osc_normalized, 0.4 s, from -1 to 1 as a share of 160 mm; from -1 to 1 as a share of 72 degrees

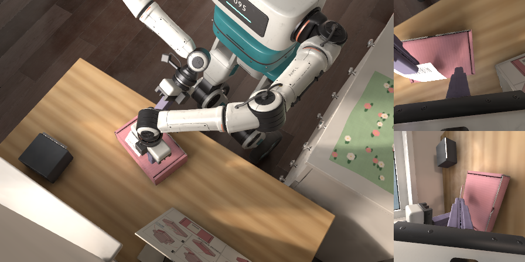R 521 14 164, 76 -3 -64, -64 3 -77, 0. L 579 91 108, 5 0 -100, 5 100 1, 0. Base. Camera 786 477 1338, -28 -27 -92, -73 68 2

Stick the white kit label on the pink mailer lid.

[-0.117, 0.005, -0.259, 0.000, 0.000, 0.000, 1.00, 0.005, -0.120, -0.025, -0.016, 0.000, 0.000, 0.99, 0.000, 0.000, 0.000]
